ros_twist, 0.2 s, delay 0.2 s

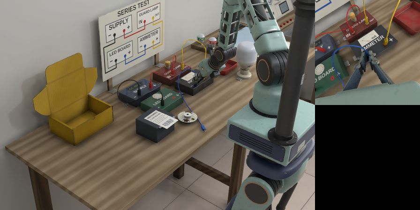R 525 -269 68, 60 -21 -77, -34 -94 -1, 11. Base. Camera -503 1221 1090, 55 -64 -54, -76 -65 0

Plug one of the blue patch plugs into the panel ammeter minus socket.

twist: {linear: {x: 0.000, y: 0.000, z: 0.000}, angular: {x: 0.00, y: 0.00, z: 0.00}}
gripper: {position: 0.029}
cmd_vel: {linear: {x: 0.000, y: 0.000}, angular: {z: 0.00}}
